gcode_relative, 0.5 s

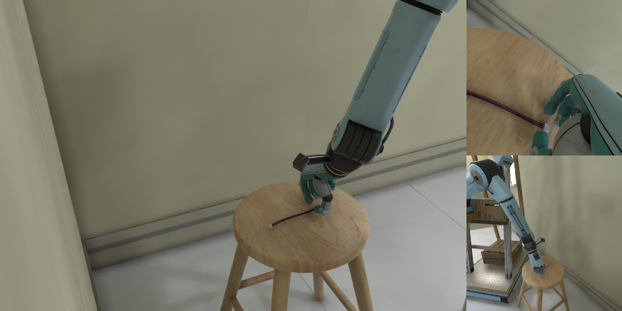R 391 545 452, -9 -2 -100, 70 71 -8, 13, tips 17 27 107, 17 67 108, 6 43 74, -10 40 66, -21 39 59. Camera -532 308 1154, 78 36 -51, 40 -92 -4

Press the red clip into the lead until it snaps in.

G91 G1 X5.4 Y-1.7 Z6.6 A1.0 B-4.0 C31.8 S12.7
